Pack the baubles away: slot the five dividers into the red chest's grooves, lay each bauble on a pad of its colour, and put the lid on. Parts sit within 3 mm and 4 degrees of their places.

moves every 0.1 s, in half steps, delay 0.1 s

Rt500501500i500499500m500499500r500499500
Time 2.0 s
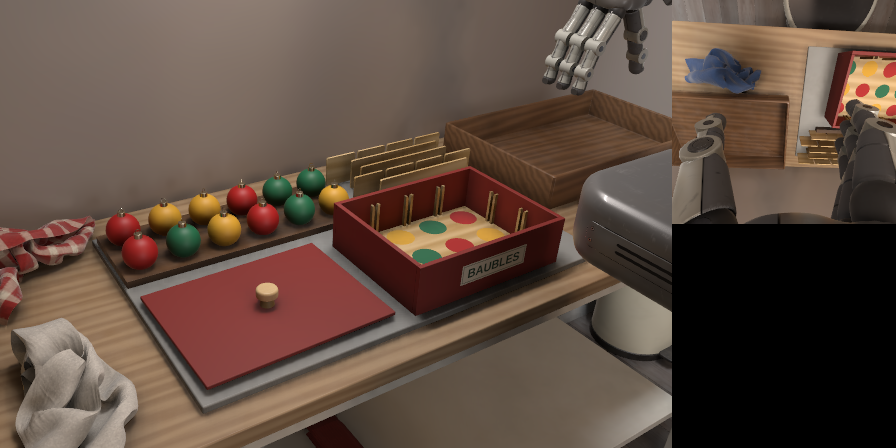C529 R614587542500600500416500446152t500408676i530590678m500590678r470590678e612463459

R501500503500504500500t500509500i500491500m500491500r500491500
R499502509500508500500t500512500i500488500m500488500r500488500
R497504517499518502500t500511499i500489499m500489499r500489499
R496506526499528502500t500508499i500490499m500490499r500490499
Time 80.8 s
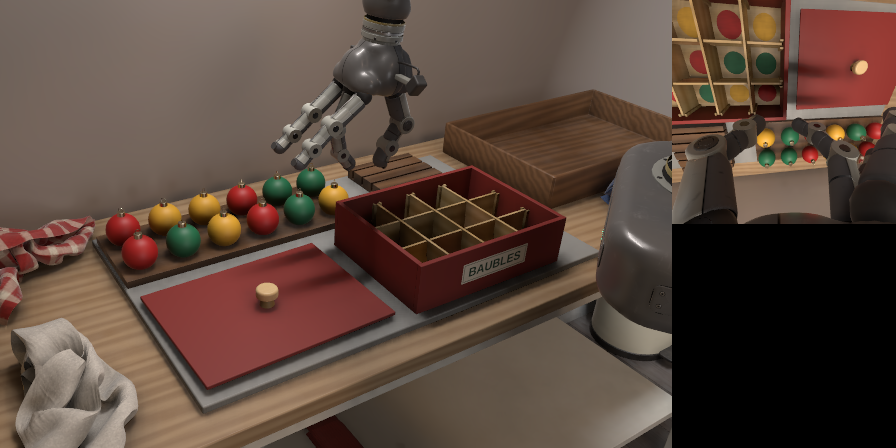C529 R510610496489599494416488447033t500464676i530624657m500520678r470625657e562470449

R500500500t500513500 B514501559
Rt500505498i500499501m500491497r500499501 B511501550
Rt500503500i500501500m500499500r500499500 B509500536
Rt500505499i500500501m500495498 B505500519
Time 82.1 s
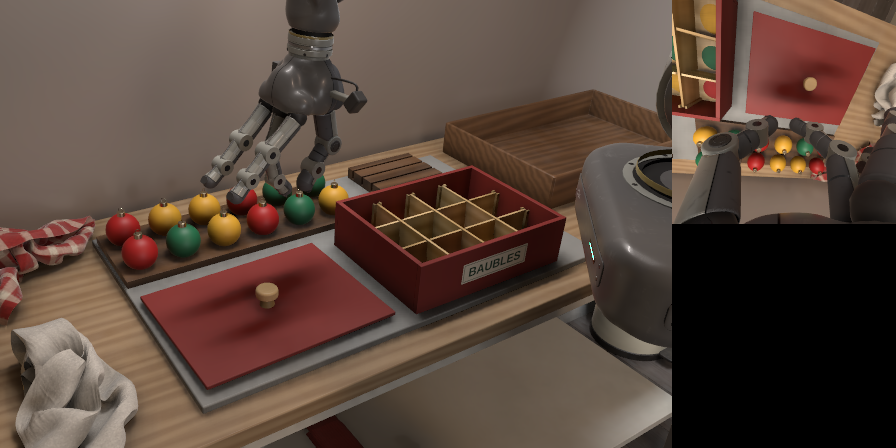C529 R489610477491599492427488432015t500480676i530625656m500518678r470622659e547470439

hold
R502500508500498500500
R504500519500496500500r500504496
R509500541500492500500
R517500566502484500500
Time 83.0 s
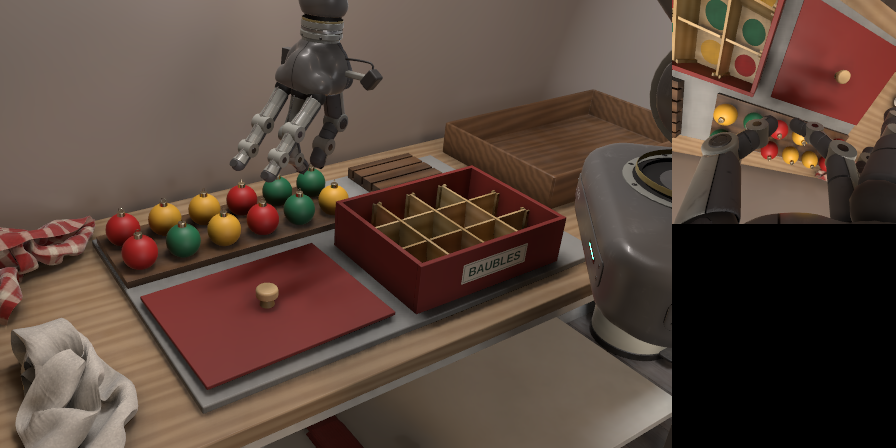C529 R494611499494599492441490420015t500480676i530625656m500518678r470622659e548474449

R525502599502478500500
R524508597502478500500
R522522587502480500500
R519540572502484500500e488544548
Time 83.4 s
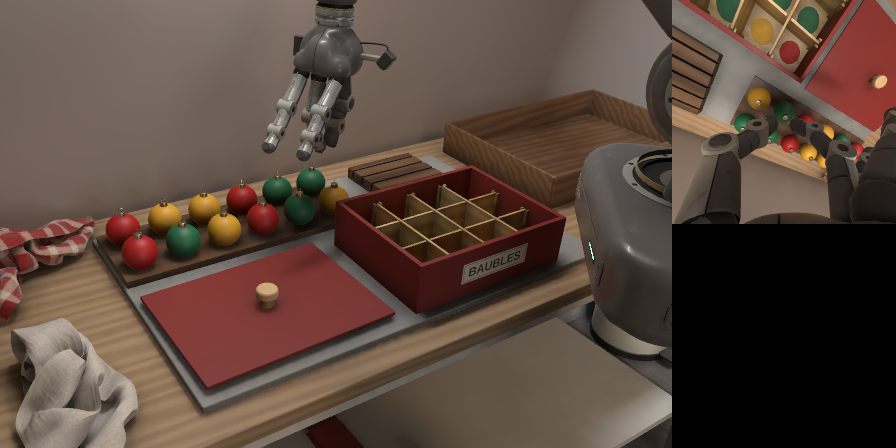C529 R500612521496600491455490411015t500480676i530625656m500518678r470622659e548481462

R511550549502490500500
R505552523
R501542504502498500500
R500528498
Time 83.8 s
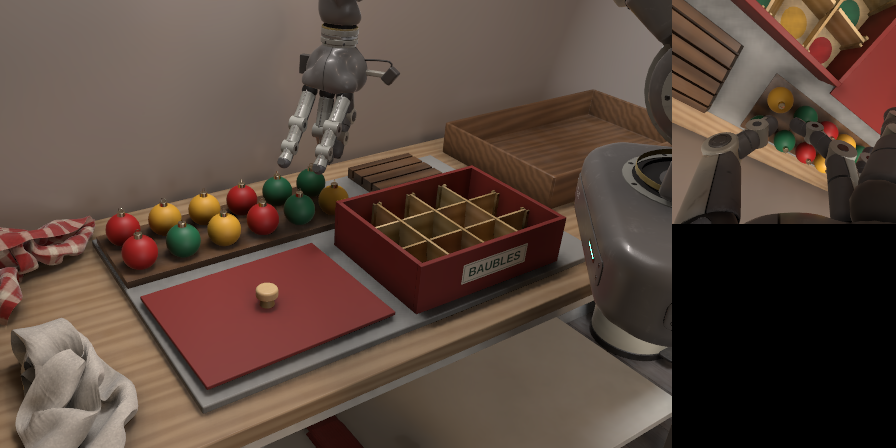C529 R502623530497600491461491408015t500480676i530625656m500518678r470622659e546490471

R500514498
R500504500
R500500500
hold
hold
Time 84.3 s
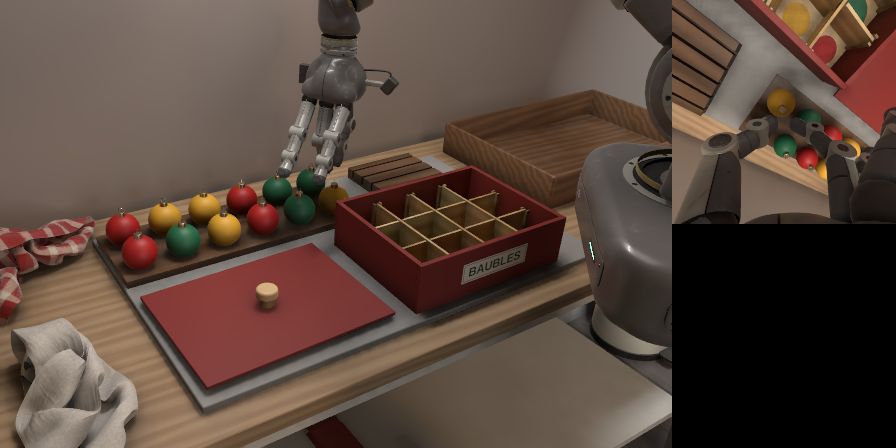C529 R502626530497600492461491408015t500480676i530625656m500518678r470622659e545492472

R507510496
R513522495
R509532496
R503534497
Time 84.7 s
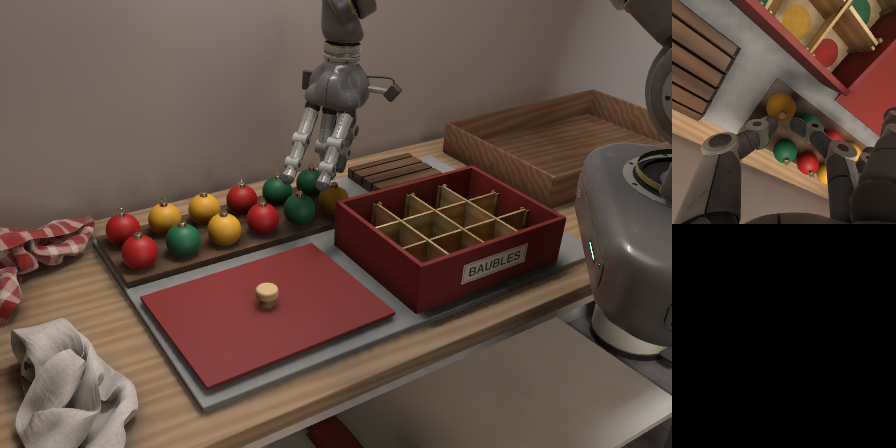C529 R504629529497600492461491408015t500480676i530625656m500518678r470622659e545493473

R500526498
R500516500
hold
R500502500
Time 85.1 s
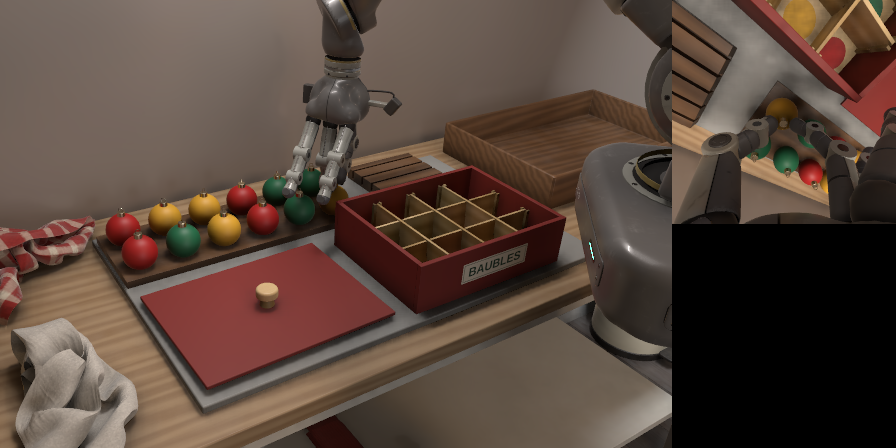C529 R504634529497600492461491408015t500480676i530625656m500518678r470622659e544496475

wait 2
Rt500505500m500496500r500503498
Rm500495500
Rt500501500m500499500
Rt500502499i500497503m500498499r500498501
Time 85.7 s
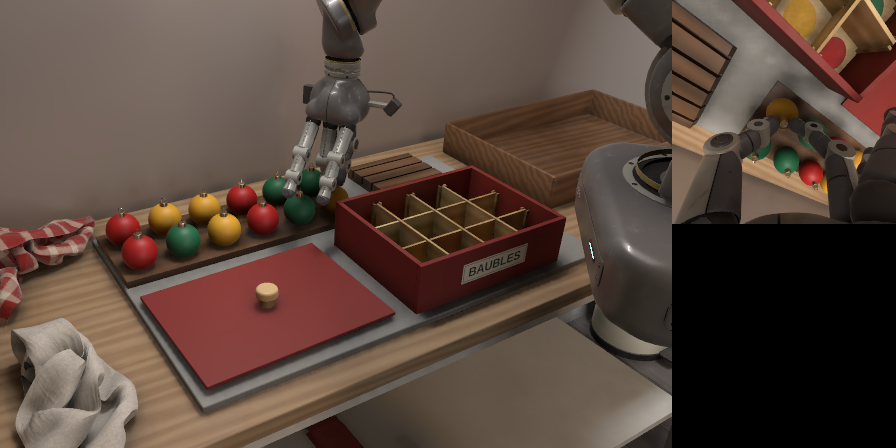C529 R504634529497600492461491408010t500482676i530625656m500516678r470623658e544496475

Rt500503499i500495505m500497499r500496504
Ri500494505r500495505
Ri500496503r500495504
Ri500499501r500498501
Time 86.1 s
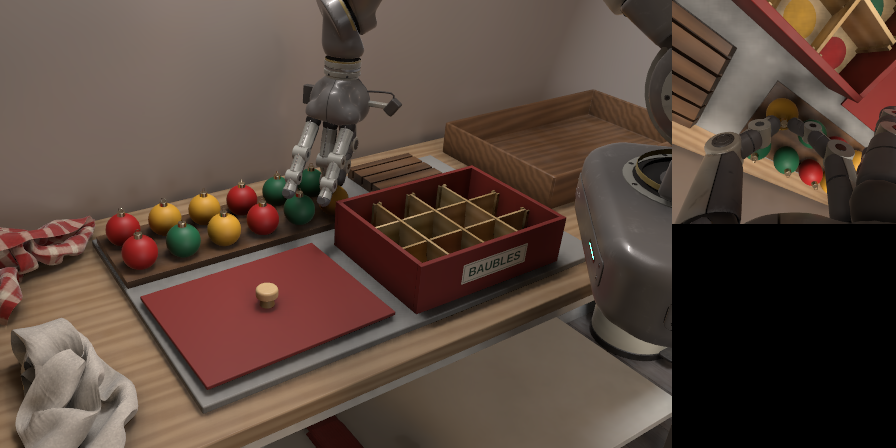C529 R504634529497600492461491408008t500483676i530621660m500515678r470621660e544496475

Ri500498502m500497499
Ri500497502m500496498r500498501
Rt500503499i500498501m500495498r500496503
Ri500499500r500495504
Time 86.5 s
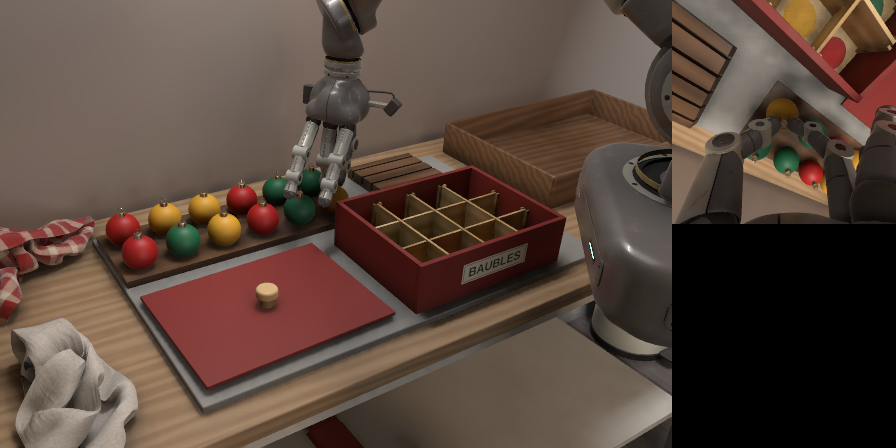C529 R504634529497600492461491408008t500483676i530618663m500515678r470618662e544496475

R500498500i500495503r500495504
Ri500493505r500495503
R500496500r500496503
hold
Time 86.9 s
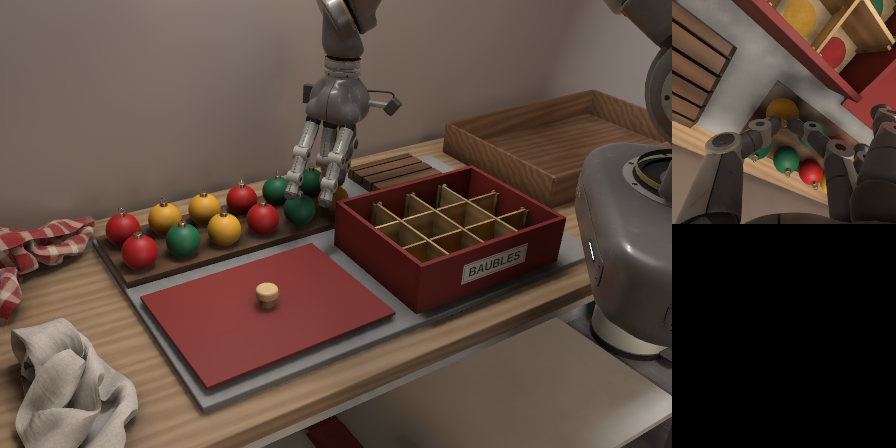C529 R504634529497600492461491408008t500483676i530613666m500515678r470612666e544496475

R500496500
R500496498
hold
R500498500
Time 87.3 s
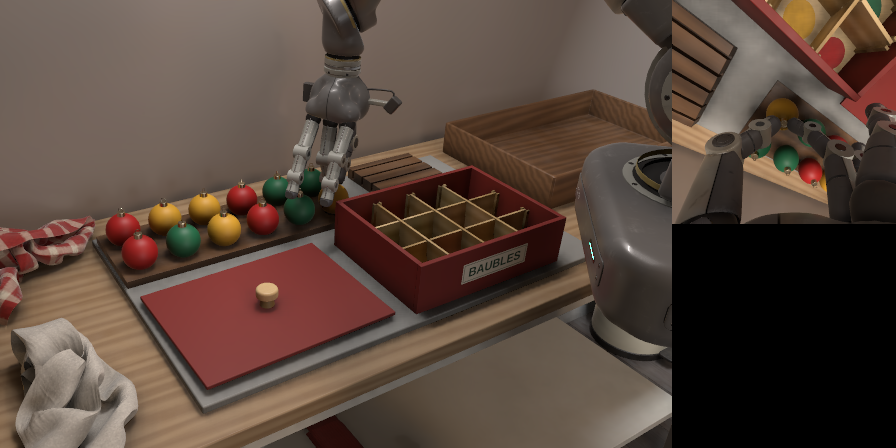C529 R504633529497600492461491408008t500483676i530610668m500515678r470610668e544495475

hold
hold
R503488495
R506474488
R513452476
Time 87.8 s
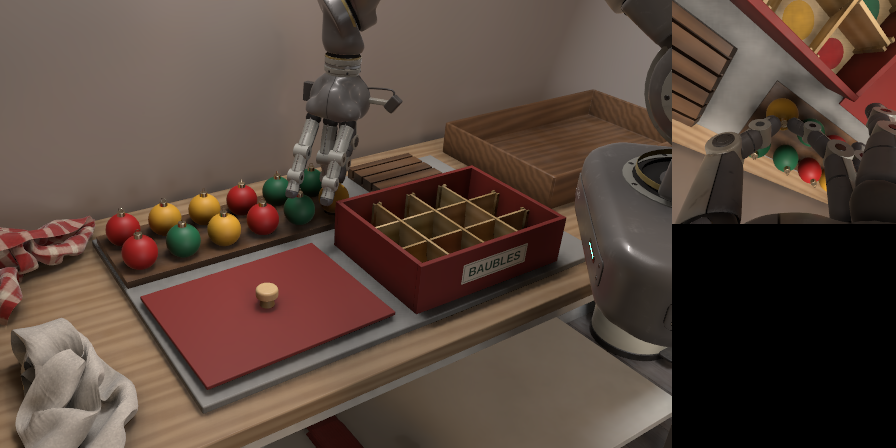C529 R504632528497600492461491408008t500483676i530610668m500515678r470610668e545494474

R524436462500496500500
R533430447500494500500
R539434436498494500500
R543448427498494500500
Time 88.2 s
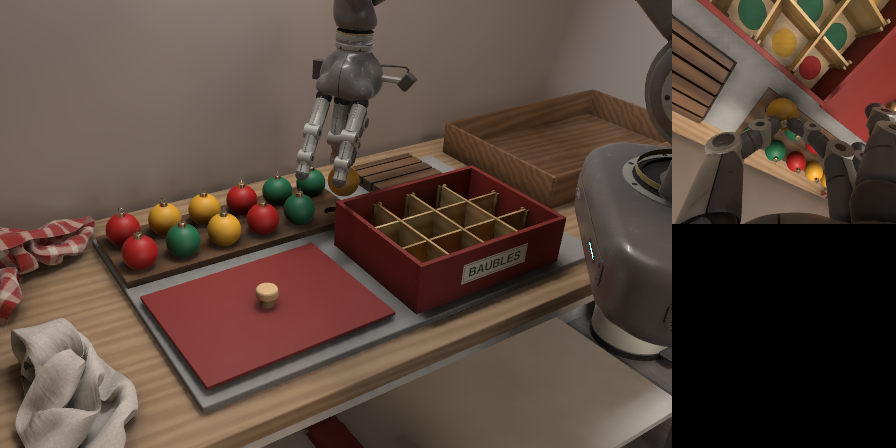C529 R509619520497600492464492407008t500483676i530610668m500515678r470610668e551482466

R547462419498492498500
R550480415498490498500
R552492412496490499500
R554498412496492499500
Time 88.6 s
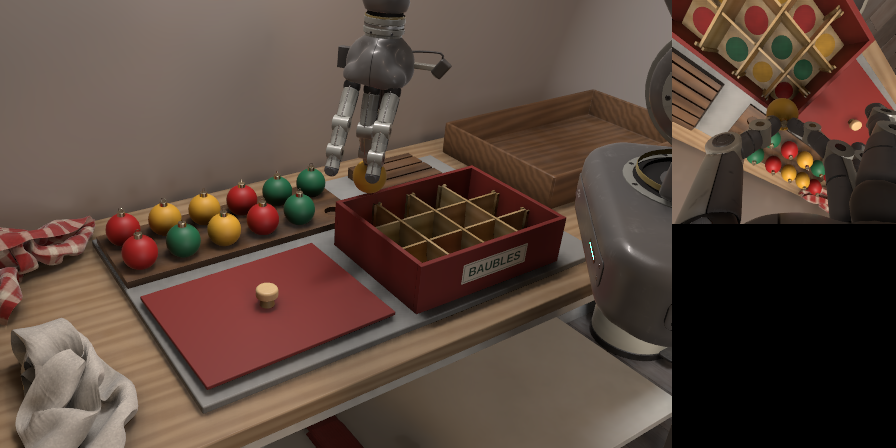C529 R519610503497600492469491405008t500483676i530610668m500515678r470610668e561469454

R552500414498492498500
R547504419498494498500
R541508429498494500500
R534516443
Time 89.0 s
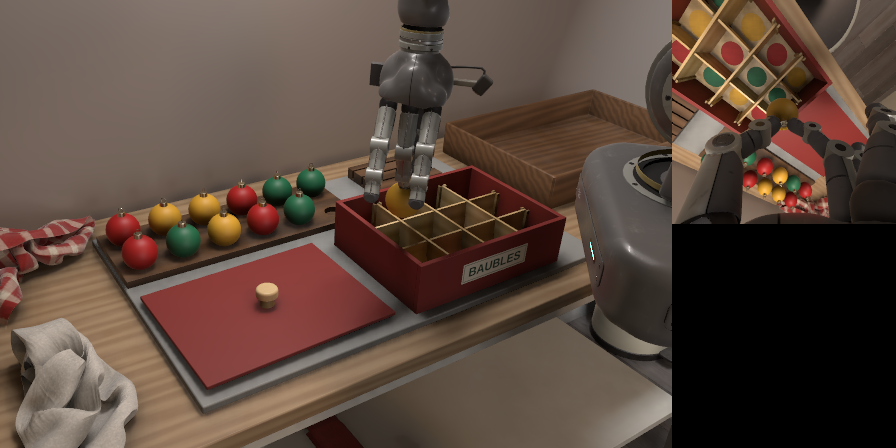C529 R530611484497599490475490404008t500483676i530610668m500515678r470610668e569463444

R527520455498498498500
R516518470498498498500
R511512483
hold
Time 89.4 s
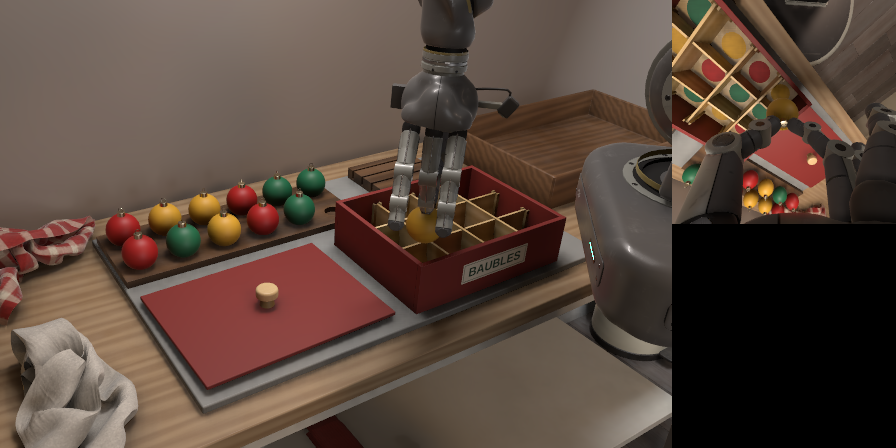C529 R536614473497599490477489403008t500483676i530610668m500515678r470610668e571461441

R502500498
hold
hold
R500516502e485508507
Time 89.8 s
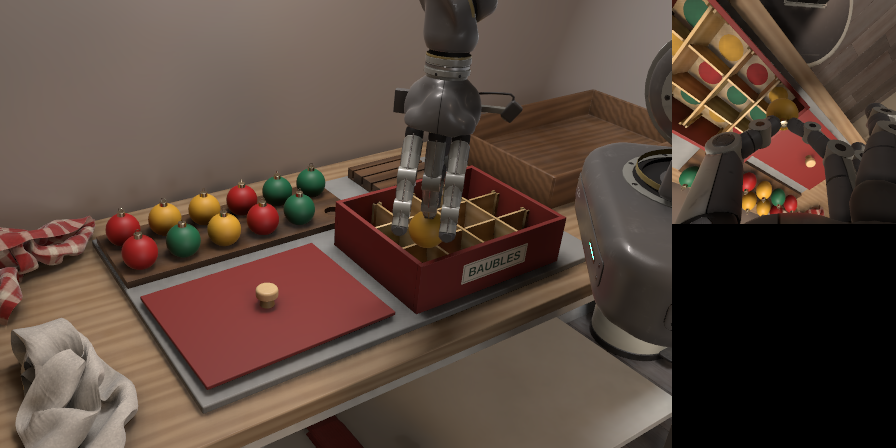C529 R537615473498599489477489403008t500483676i530610668m500515678r470610668e571461441

R500534502500498500500
R500554500
R500564500
R500560500
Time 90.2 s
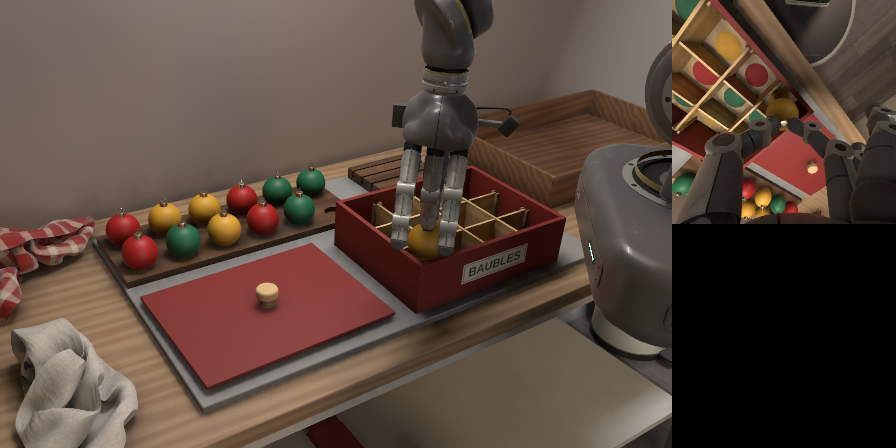C529 R537622473498599489478489403008t500483676i530610668m500515678r470610668e566465446

R500550500
R500534500
R500518500
R500508500
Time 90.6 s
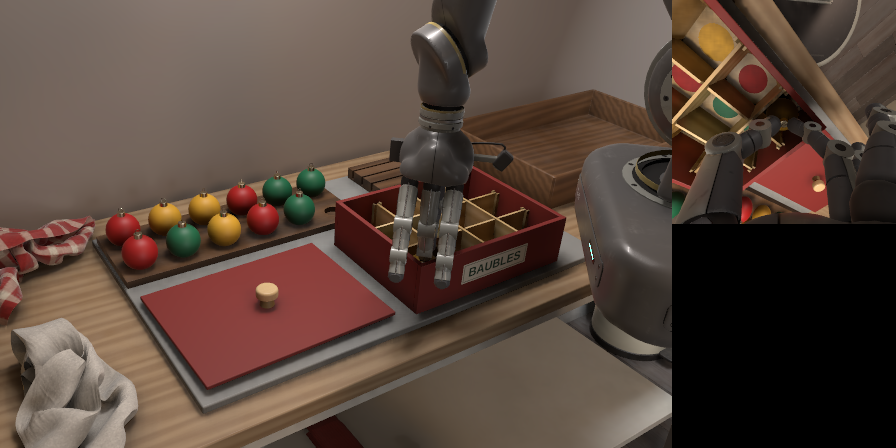C529 R537633473498599489478489403008t500483676i530610668m500515678r470610668e560471456

hold
hold
R500500500
hold
hold
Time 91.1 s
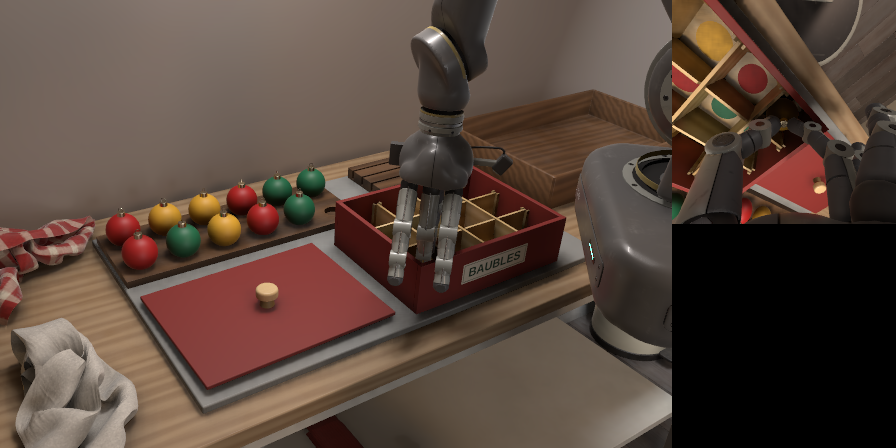C529 R537634473498599489478489403008t500483676i530610668m500514678r470610668e560472457

hold
Rt500502499m500497499
Rt500501500m500499500
R502500500t500499500m500501500
R502496500t500498500m500502500
R500488500
R500478500
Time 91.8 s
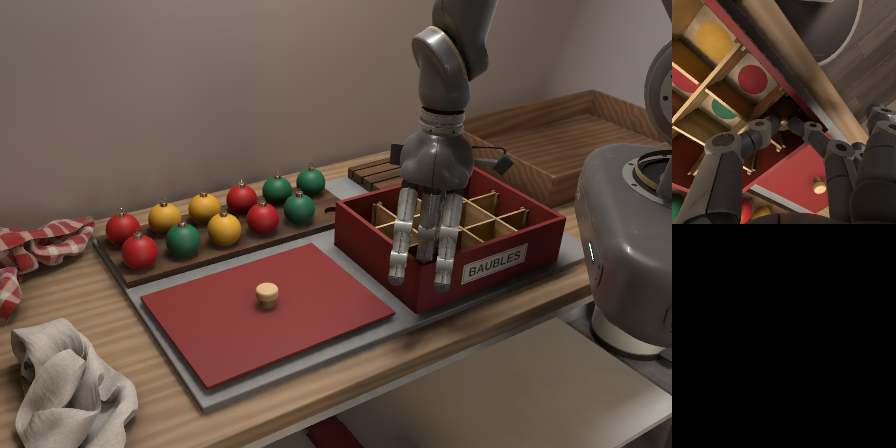C529 R537634473498599489478489403010t500483676i530610668m500516678r470610668e560471456

R495466505t500499500i500507495r500507495
R482452519i500511492r500511492
R461450538i500512491r500512491
R441468555r500508493
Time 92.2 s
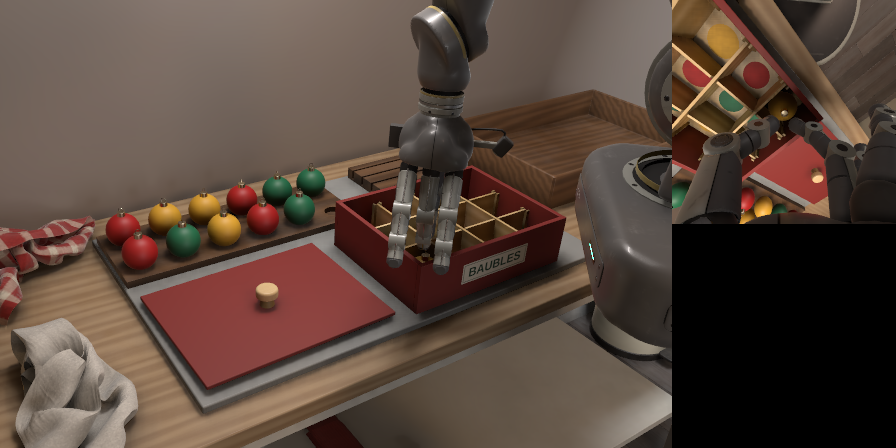C529 R535626475497599489478489403012t500481676i530615664m500517678r470615665e563467451

R429486568i500505496r500505496
R426496572502500500500
R426500572
R426500570
